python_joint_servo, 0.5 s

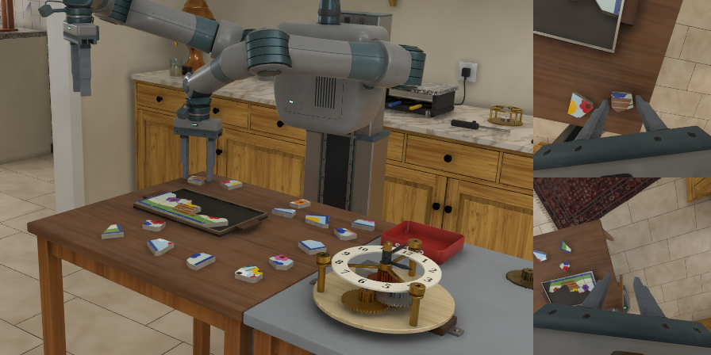R joints 117 53 -102 88 -74 100 62, 618 -401 283, 0 0 -100, -46 -89 0, 53. L joints 100 -22 -108 98 -84 67 134, 338 -245 20, -1 0 -100, 27 -96 0, 62. Torso joints 657. Base. Camera 1874 923 607, -82 -50 -29, -53 85 4
right.servo_j([2.046, 0.923, -1.781, 1.543, -1.294, 1.749, 1.089])
right.gripper.move(0.053)
left.servo_j([1.741, -0.387, -1.887, 1.715, -1.459, 1.171, 2.332])
left.gripper.move(0.062)
torso.move(0.657)
base.move(0.000, 0.000, 0.000)

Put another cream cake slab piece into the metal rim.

left.servo_j([1.742, -0.390, -1.888, 1.715, -1.463, 1.173, 2.336])
left.gripper.move(0.045)
